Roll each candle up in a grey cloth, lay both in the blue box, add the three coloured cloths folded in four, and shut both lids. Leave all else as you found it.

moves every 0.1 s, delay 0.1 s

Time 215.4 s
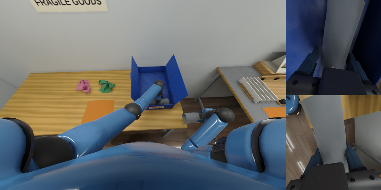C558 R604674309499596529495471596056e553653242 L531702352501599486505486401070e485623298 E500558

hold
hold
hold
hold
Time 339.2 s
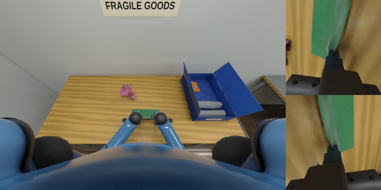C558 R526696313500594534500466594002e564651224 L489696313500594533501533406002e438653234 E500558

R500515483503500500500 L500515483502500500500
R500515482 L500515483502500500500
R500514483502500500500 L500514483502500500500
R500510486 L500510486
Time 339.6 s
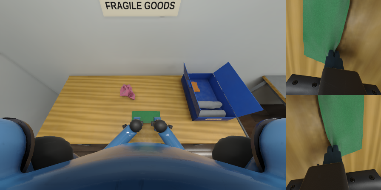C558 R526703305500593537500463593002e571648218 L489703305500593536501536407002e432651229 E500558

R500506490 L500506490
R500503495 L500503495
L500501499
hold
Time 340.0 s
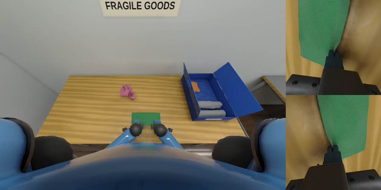C558 R526706302500593538500462593002e575647216 L489706302500593537501537407002e428651228 E500558

hold
R500499498496500500510 L500499497497500500510
R499498495492499500522 L500498494493500500522
R499498494492499500500 L500497494492500500500
R500498494493500500500 L500497494493500500500
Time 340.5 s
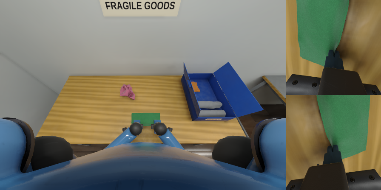C558 R526705301500595532499468595002e573647217 L489705300500595532501532405007e430651228 E500558

R500498495494500500500 L500499495494501500500
R500499495494500500500 L500500495495500500500
R500500493495500500500 L500500493495500500500
R500500490495500500500 L500499491496500500500
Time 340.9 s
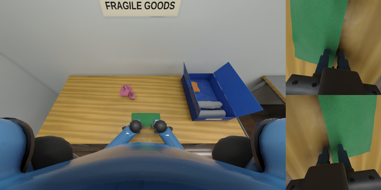C558 R526705298500597523499477597024e571648218 L489705298500597523500523403024e431651229 E500558

R500499489495500500500 L500499489496500500500
R500499490496500500500 L500499489495500500500
R500500493 L500499493
R500500497499500500500
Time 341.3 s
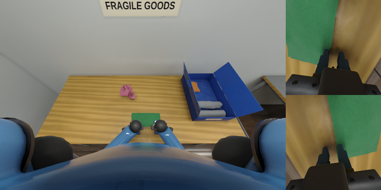C558 R526704294500599516499484599024e571648218 L489705294500599517500517401024e431651229 E500558

L500500500
hold
R501498500 L500499501
R504491500498502500500 L501491501498498500500
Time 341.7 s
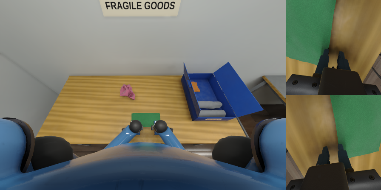C558 R526704293500599516499484599024e571648218 L489704293500599516500516401024e431651229 E500558

R509483501496505500486 L502483502496496500526
R518480503495509501500 L507480507495492500500
R527481504495512502500 L512482512494488499500
R535485505495513503500 L516486516494486499500
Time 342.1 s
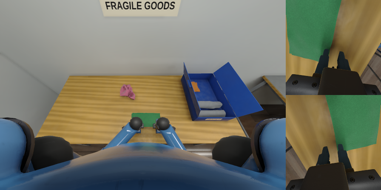C558 R530698294500599511507489599022e568648217 L490699295499599511507511401031e435652232 E500558

R538489506495514503490 L518491518494486499500
R537491506496515502500 L520494519495485499500
R534493507496514502500 L523496519496484500500
R529495507497513501500 L528498520498484500500
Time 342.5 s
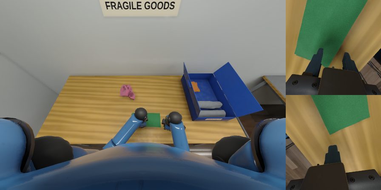C558 R546693296496600504528497596000e557649216 L498694302500600502529502404050e446653243 E500558

R525497507498513500500 L531500521499484499500
R523498507499513499500 L534502522500484499500
R521498507500513499500 L535503522500484500500
R520498507500512499500 L535504521500485500500
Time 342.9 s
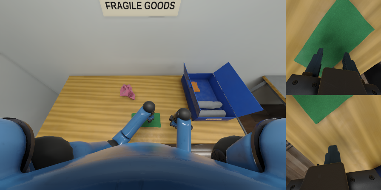C558 R557691299495600502546501589000e551651221 L511694311500600500551500414050e457652255 E500558

R518499506500511499500 L535505521500485500500
R515499506500509499500 L535507521500486500500
R511499505500507499500 L533509521501488499500
R507499504500505499500 L526509517501491499500
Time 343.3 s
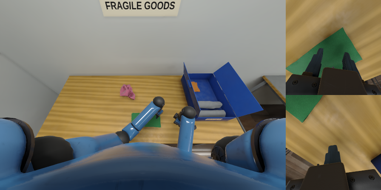C558 R565691302497600502560500580000e549652225 L527697321499600499570500428050e470647266 E500558

R503499503 L517507511500494499500
R501500501500501500500 L508504505
hold
L499500500501500500500
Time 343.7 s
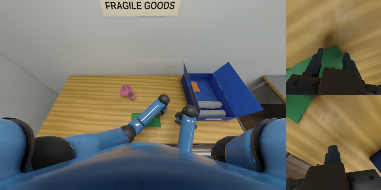C558 R567691303497600502564500577000e549652227 L535700326500600499576500435050e477643272 E500558

hold
hold
L499513496500501500497
L499523493500502500500
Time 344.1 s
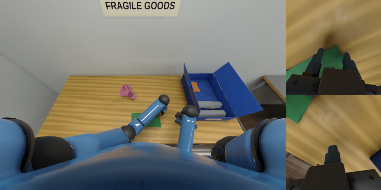C558 R567691303497600502564500577000e550652227 L535700326500600500576500435050e477643272 E500558

L499517494
L500505498
hold
hold
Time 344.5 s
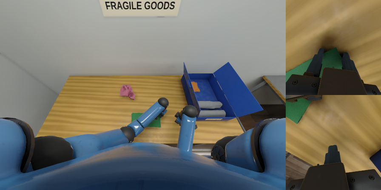C558 R567691303497600502564500577000e550652227 L535707324500600500575500434047e476644270 E500558

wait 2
L499500500
L499501500
L500502500
L500502500
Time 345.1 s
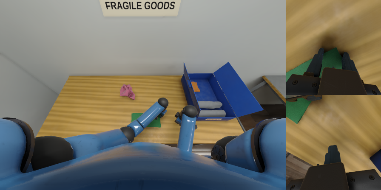C558 R567691303497600502564500577000e550652227 L534707324500600500575500434047e476644270 E500558

L500502500
hold
L500502500
L500503500
L500503500500500500495
hold
L501503501500500500490
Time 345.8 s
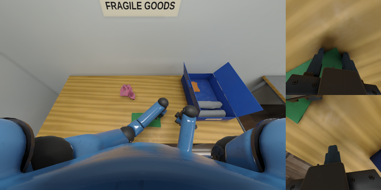C558 R567691304497600502564500577000e550652227 L535707325500600500575500434045e476644271 E500558

L501502501
L501502501500500499493
L501503501
L501503501500500500494
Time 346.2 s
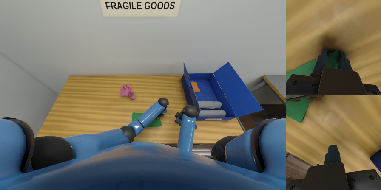C558 R567691303497600502564500577000e550652227 L535707325500600500575500434030e476644271 E500558

hold
L500503500500500500494
L501503501
L501504501500500500493
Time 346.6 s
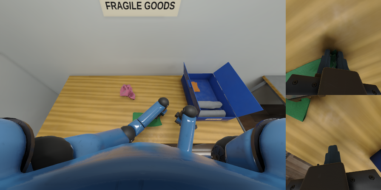C558 R567691303497600502564500577000e550652227 L535707325500600500575500434019e477643271 E500558

hold
L500503500500500500494
L500503501500500499494
L500504500
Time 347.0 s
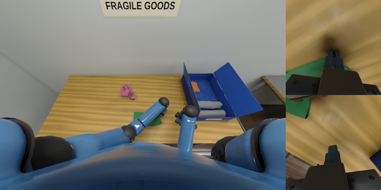C558 R567691304497600502564500577000e550652227 L536707326500600500575500434004e477643272 E500558

L500504500
hold
L500503500
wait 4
L499498499
